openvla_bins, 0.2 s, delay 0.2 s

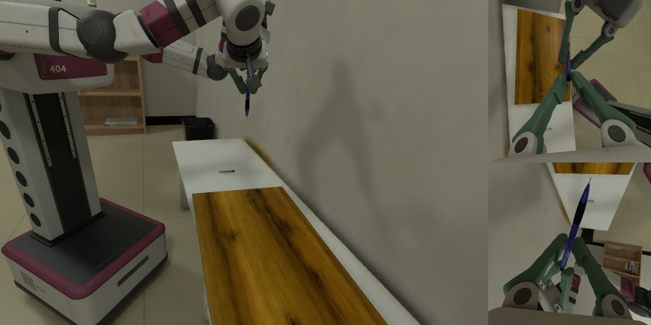R 10 -185 616, 7 35 93, -100 -2 9, 10. L 11 -246 648, -13 96 -25, -76 -26 -59, 7. Camera 510, 7 -90 -43

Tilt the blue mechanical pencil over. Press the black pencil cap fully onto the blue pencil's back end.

128 128 128 128 128 128 1 127 130 127 128 128 128 15
